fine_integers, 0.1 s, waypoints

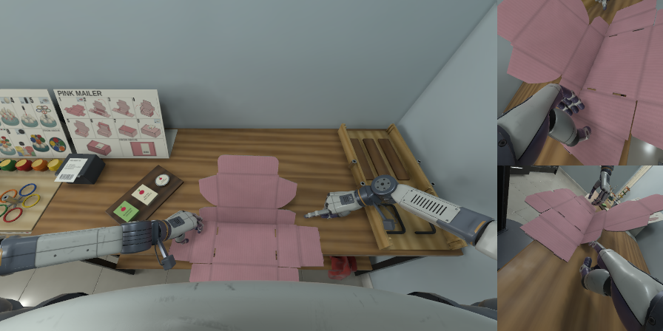R 403 -301 803, 0 8 -100, 1 100 8, 0, tips 26 83 87, 27 143 97, 6 40 64, -10 38 58, -21 38 54. L 330 194 823, -2 -1 -100, -72 69 1, 35, tips 15 -22 124, 21 -72 126, 4 -72 125, -12 -73 122, -28 -74 109. Base. Head 0 54. Camera 123 0 1525, 58 0 -81, 0 -100 0
40265,-30059,80329,147,31382,1335,0,2649,8333,8730,2700,14342,9664,554,4041,6390,-1000,3755,5838,-2117,3783,5441,32994,19415,82316,12286,-28627,-23,3508,1496,-2179,12435,2092,-7165,12565,377,-7211,12525,-1209,-7270,12203,-2756,-7428,10942,0,0,0,-14,9506

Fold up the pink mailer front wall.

35068,-29747,80058,1395,31243,1743,89,2730,8317,8736,2722,14321,9729,556,4019,6464,-1032,3796,5874,-2052,3763,5456,32868,17061,82326,10520,-29360,-169,3545,1535,-2143,12453,2090,-7183,12530,381,-7243,12520,-1212,-7252,12200,-2742,-7559,10940,6,-26,-1,-41,9499
